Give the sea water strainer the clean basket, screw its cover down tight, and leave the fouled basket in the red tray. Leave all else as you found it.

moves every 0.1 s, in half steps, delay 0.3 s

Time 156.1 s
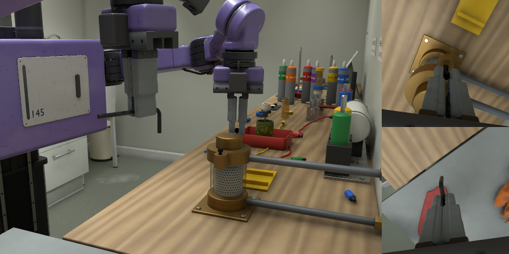C513 R485528370502600501569499428004e407505357 L523550435500600500599500486009e511513517

L500510500
hold
hold
hold
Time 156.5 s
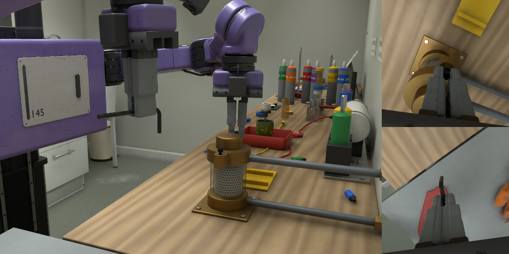C513 R485528370502600501569499428004e407505357 L523552436500600500599500486009e511514517

hold
L500500500500500500514
hold
hold
hold
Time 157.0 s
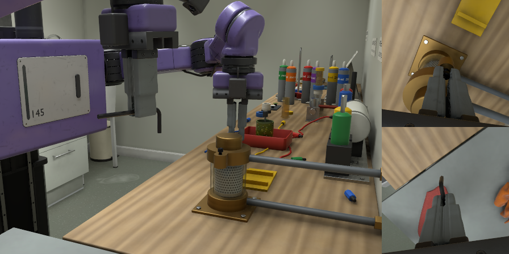C513 R485528370502600501569499428004e407505357 L523552436500600500599500486009e511514517

L498494501
L500486503
R502500506 L502474511500500500518
R507502515 L507462529e501486520
R519508534 L512452556
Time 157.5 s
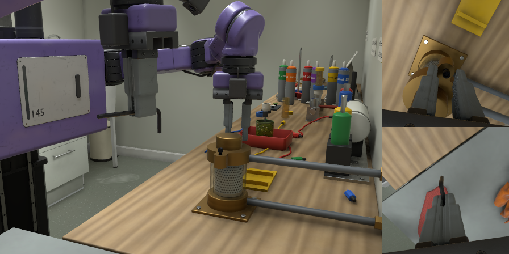C513 R485528370502600501569499428004e407505357 L523552436500600500599500486023e511514517

R533512559 L518448591
R547518581 L526448624
R556520597 L529452649e494484630
R559522605 L533458665e485492641
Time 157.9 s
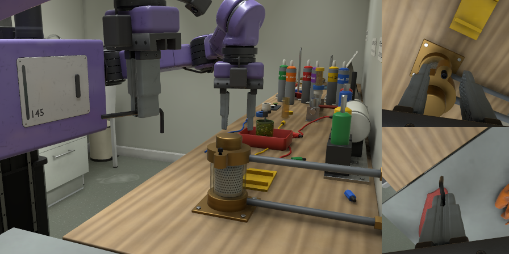C513 R486528372502600501569499428004e408505357 L524547440500600500599500486041e511512520

R561522606 L534460672e475498644
R561522606 L532462668e467498635
R561524606 L528466656e462500621
R558524603499504498500 L524472631
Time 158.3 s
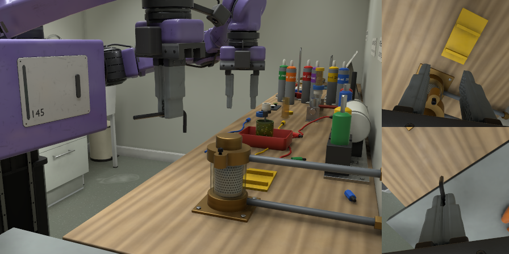C513 R494531386502600501569500428004e416505361 L528540461500600499599500486041e511509537

R553526600499512498500 L517480599
R542526585499528498500 L511486565
R528528569500550497500
R514526549502562499500 L502496514
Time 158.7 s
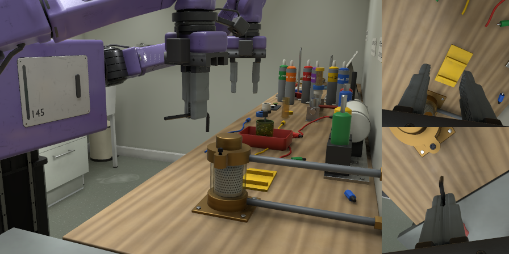C513 R503535402502600501569499427004e427505369 L533535484500600499599500486041e506509556

R502522530502560499500e505492509
R498514515500546500500
R497508508500528500500
R498504504
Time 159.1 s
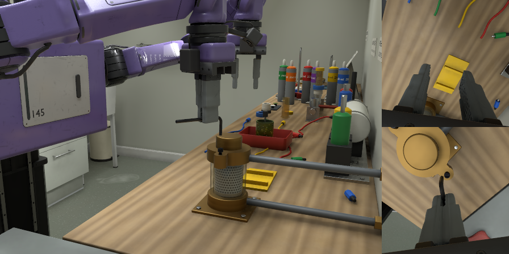C513 R508539412502600500550499413004e433503376 L534533490500600500599500486041e503509562

hold
hold
hold
R499502496
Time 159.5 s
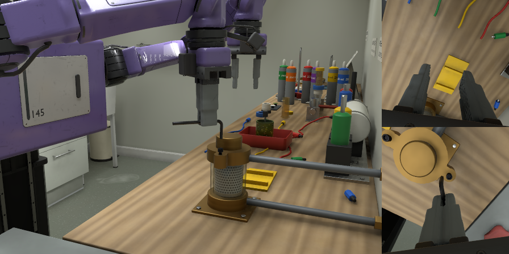C513 R508540414502600500535499406004e433503376 L534533490500600500599500486041e503509562

R499506493502502499500
R498512489
R497518484503504497500
R497518484
R497516487
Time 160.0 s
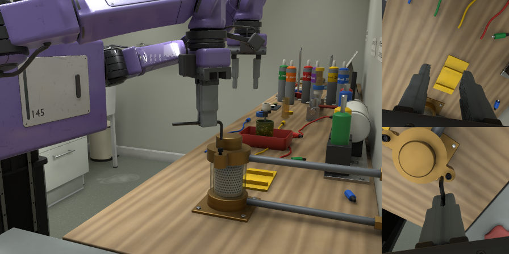C513 R507541413503600500535499406004e433503376 L534533490500600500599500486041e503509562

R498514494502502499500
R499512496
R499510498
R500508500
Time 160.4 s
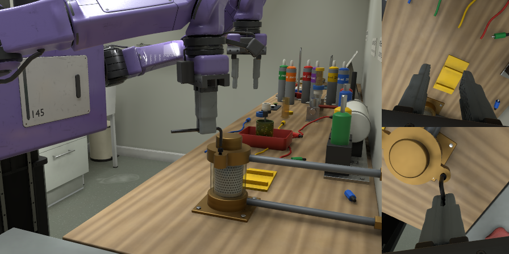C513 R507543411504600501533500406004e431504374 L534533490500600500599500486041e503509562

R500506500
hold
hold
R499502508500534500500
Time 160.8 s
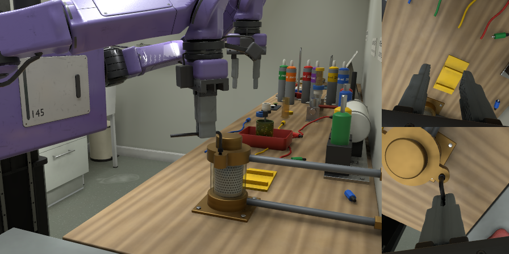C513 R507545411504600501533500405004e431505373 L534533490500600500599500486041e503509562

R496502517500570500500e499476508
R500502527500612500500e501458520
R503502534501640502500e505448530
R512502535501658502500e510442542
R519502534501666502500e513440552
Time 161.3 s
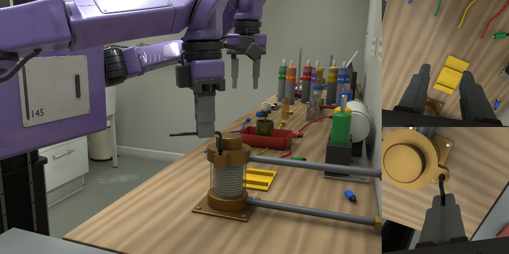C513 R507545412504600501514500401004e431504373 L534533490500600500599500486041e503509562

R526502530500668500500e516444561
R531502523500670500500e519450568
R536502517499670498500e521458569
R539502508500670497500e522468568 L500500500
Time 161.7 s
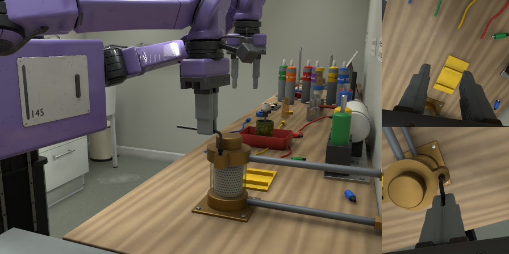C513 R508545417503600498439500420004e432496379 L534533490500600500599500486041e503509562

R541502499499670498500
R539502490500670497500
R537502481499670498500
R533502474499670498500e518496548
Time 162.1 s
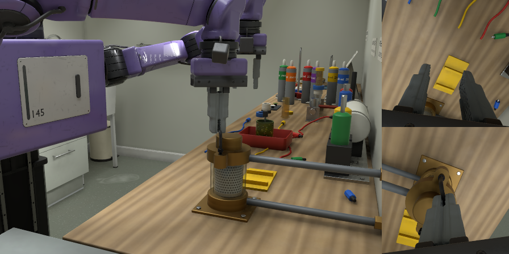C513 R513545420500600496400499496004e435489389 L534533490500600500599500486041e503509562

R525502468499668498500e513498536
R518502463499668498500e508498525
R510502460499668498500
R500502457500670500500
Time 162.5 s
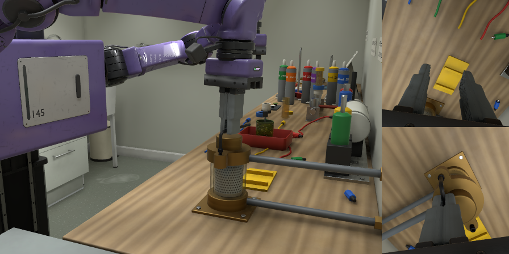C513 R519545418497600498433500574004e438486399 L534533490500600500599500486041e503509562

R491502460500670500500
R483502462500670500500
R475502469500668503500e473462505
R469502474500666503500e468456509
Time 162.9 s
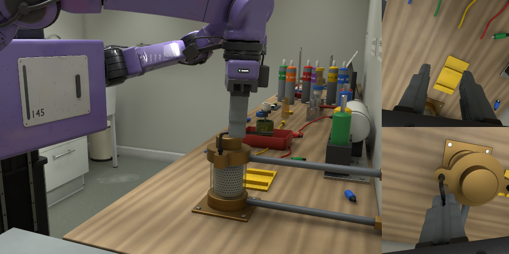C513 R520545412497600501515499599004e439486402 L534533490500600500599500486041e503509562

R469502482500648503500e469458511
R471500488500622503500e472462517
R479494494500580503500
R489488499498542501500
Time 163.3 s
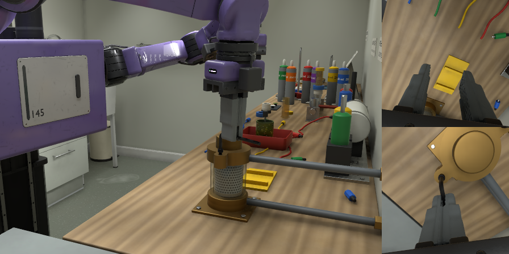C513 R517545407499600504585499553004e435480403 L534533490500600500599500486041e503509562

R498486501500498500500
R507486502500462500500
R518492505502418499500
R525498510500384500500
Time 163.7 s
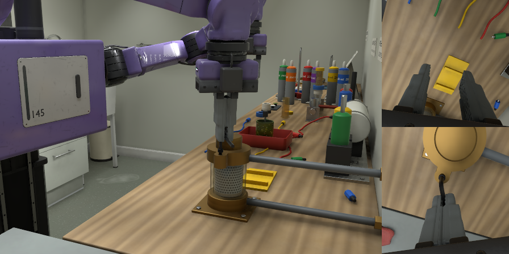C513 R514545406499600503599500512004e432475405 L534533490500600500599500486041e503509562

R530500516500360500500
R528500523500348500500
R521500530500342500500e527542492
R513500534500340500500e522536492
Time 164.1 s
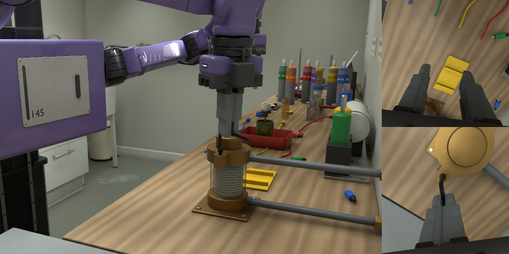C513 R517543407498600503586500550004e434478404 L534533490500600500599500486041e503509562

R506500534500340500500
R500500534500342500500
R493500535500342500500
R486500536500340500500e495504476
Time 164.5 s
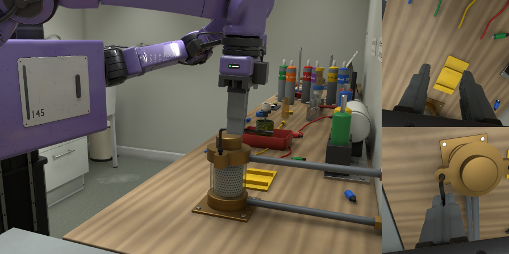C513 R520544411496600501523500597004e438484403 L534533490500600500599500486041e503509562

R478500533500340500500e490502464
R474498525500340500500e483504453
R468498518500340500500e481506448
R465498512500340500500e478512442
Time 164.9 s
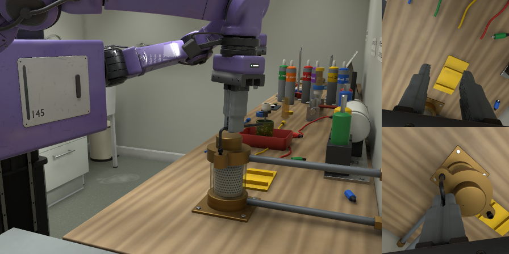C513 R519544417497600498444500583004e439486401 L534533490500600500599500486041e503509562

R463500506500340500500e478520435
R463500497500340500500e478528432
R464498489500340500500e478534432
R467500481500342500500e479542433
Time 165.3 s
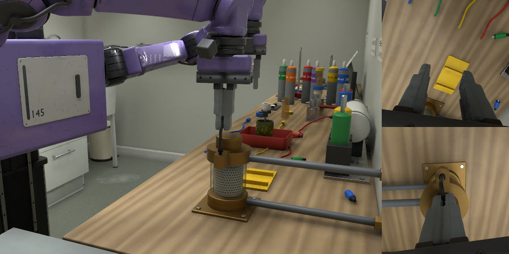C513 R515544420500600496401500515004e436487394 L534533490500600500599500486041e503509562

R471498475500342500500e482550436
R477500470500340500500e487558442
R484500466500340500500e489560451
R490500464500340500500e494562460
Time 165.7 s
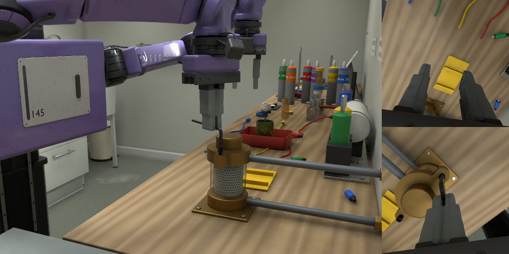C513 R509544418503600497422500437004e433491384 L534533490500600500599500486041e503509562

R500500463500340500500e499562472
R505500464500346500500e504560480
R508502469500370500500e511554491
R509504476500402500500e510540496
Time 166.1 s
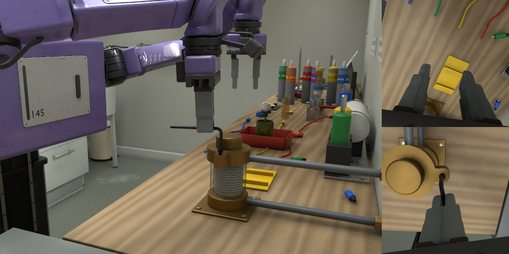C513 R507543413504600500494500400004e431500375 L534533490500600500599500486041e503509562

R507506486500440500500
R503506495
R502508499
R500510500
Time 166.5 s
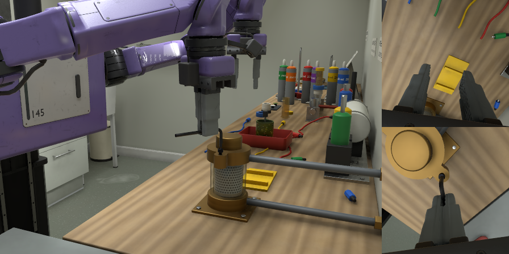C513 R508544409503600503557500417004e432508373 L534533490500600500599500486041e503509562

hold
hold
hold
hold
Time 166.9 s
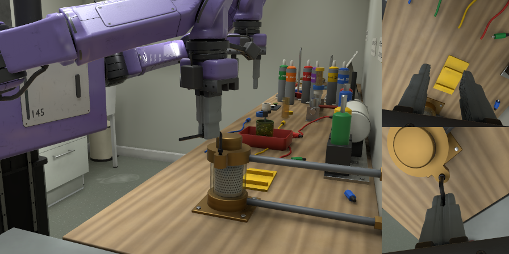C513 R508545409503600503564500423004e432510373 L534533490500600500599500486041e503509562

R495502507500532500500
R492502515500568500500
R490502525498610501500e491458505
R491502532498638501500e495448512
R497502537498656501500e498442523
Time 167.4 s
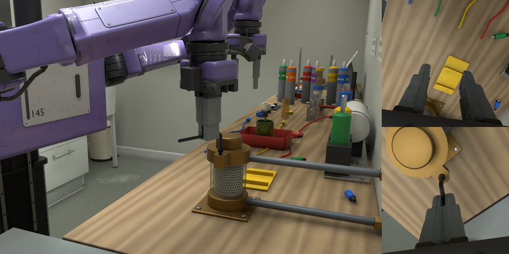C513 R508545409503600503559500419004e432510373 L534533490500600500599500486041e503509562

R504502539500662500500e502438533
R513502536502666499500e508438543
R520502533502666499500e513440552
R528502529502668499500e517446559
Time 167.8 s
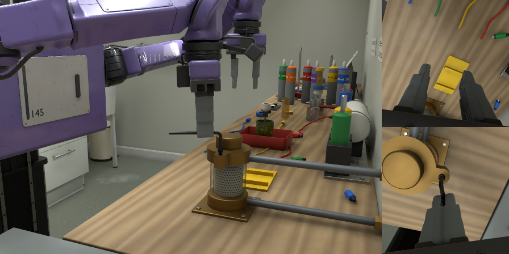C513 R507545413504600499494499400004e431503374 L534533490500600500599500486041e503509562

R533502522502668499500e520452565
R536502514502668499500e521460567
R539502506500666497500e522468568
R540502497499666498500e522476568
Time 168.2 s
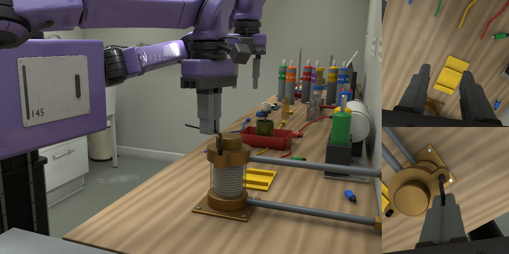C513 R509545419502600497420499440004e433494381 L534533490500600500599500486041e503509562

R539502490499668498500e521484564
R535502480499668498500e520490557
R530502474499668498500e517494547
R524502466499666498500
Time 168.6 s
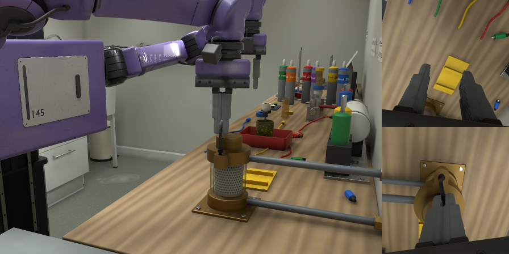C513 R515545420499600497402499522004e436488392 L534533490500600500599500486041e503509562

R517502464499666498500
R508502461500666500500
R500502460500666500500
R490502461500666500500e487476503
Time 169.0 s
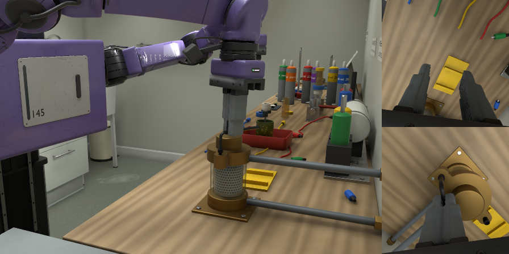C513 R520545416497600499454500589004e439487400 L534533490500600500599500486041e503509562

R481502463498666501500e479468500
R475502469498668501500
R469502474500664503500
R469502482501646502500
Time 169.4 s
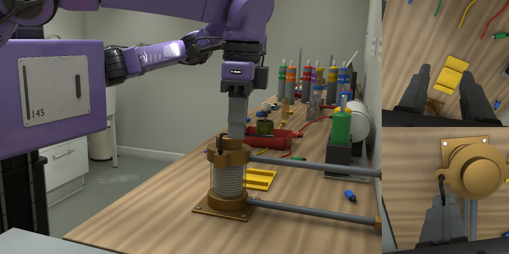C513 R520545410497600502537499593004e438485402 L534533490500600500599500486041e503509562

R472500490501620502500
R480494496500580503500
R489486499498540501500
R500484500498498501500
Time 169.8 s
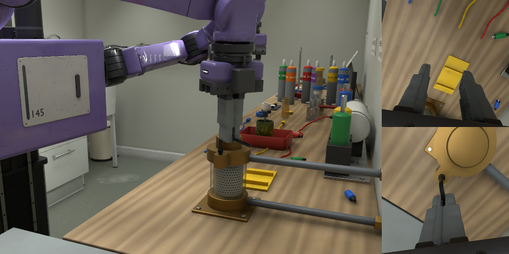C513 R516546406499600504593499536004e434478403 L534533490500600500599500486041e503509562

R508486503500460500500
R518494505500418500500
R525498510500384500500e527542479
R527500516500360500500
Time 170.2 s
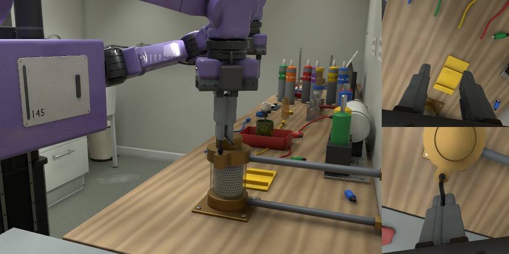C513 R515544406499600503599500515004e432475405 L534533490500600500599500486041e503509562

R528500523500348500500
R522500528500342500500
R515500532500342500500
R507500536500340500500
